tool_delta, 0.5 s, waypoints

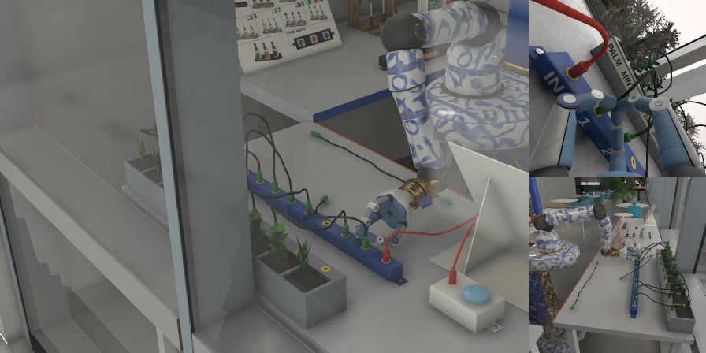R 161 949 1509, -70 13 -71, -66 -50 56, 3, tips 0 -11 133, 1 6 135, -11 6 133. Base. Camera 1013, -2 47 88, 100 5 0

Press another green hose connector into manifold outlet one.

R504505499501499500512t500490500i515505498m493505500 B500500500
